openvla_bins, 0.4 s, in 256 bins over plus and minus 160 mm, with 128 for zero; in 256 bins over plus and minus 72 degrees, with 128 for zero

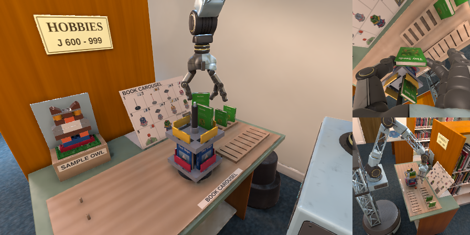R 108 -96 751, 5 88 47, 100 -2 -6, 70, tips 0 -49 176, 30 97 176, 0 44 178, -30 96 176. Camera 499, -5 -90 -43

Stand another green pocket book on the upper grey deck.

84 117 72 128 93 112 91 128 128 128 128 128 128 128 128 128 128 128 128
